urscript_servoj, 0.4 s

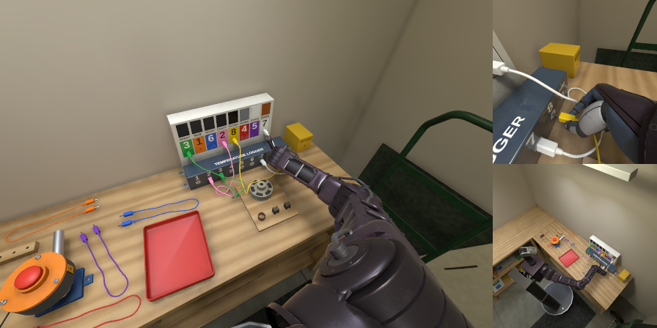R joints 22 50 -26 72 15 -63 134, 519 -492 41, 61 -1 -79, -24 -96 -17, 3, tips 12 28 105, 13 49 106, 6 38 52, -8 36 47, -19 35 43. Torso joints 763. Base. Head -37 46. Camera 115 -24 639, 56 -43 -71, -60 -80 1
servoj([0.3783, 0.8812, -0.4465, 1.2494, 0.2551, -1.1032, 2.3324])
rq_move(246)
set_thumb([0.012, 0.028, 0.105])
set_index([0.013, 0.049, 0.106])
set_middle([0.006, 0.038, 0.052])
set_ring([-0.008, 0.036, 0.047])
set_little([-0.019, 0.035, 0.043])
set_torso([0.763])
set_base([0.000, 0.000, 0.0000])
set_head([-0.6441, 0.8029])

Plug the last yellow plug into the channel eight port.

servoj([0.3976, 0.8684, -0.4510, 1.2239, 0.2510, -1.0965, 2.3202])
rq_move(255)
set_thumb([0.013, 0.036, 0.102])
set_index([0.014, 0.040, 0.102])
set_ring([-0.009, 0.036, 0.047])
set_little([-0.018, 0.035, 0.043])
set_base([0.000, 0.000, 0.0001])
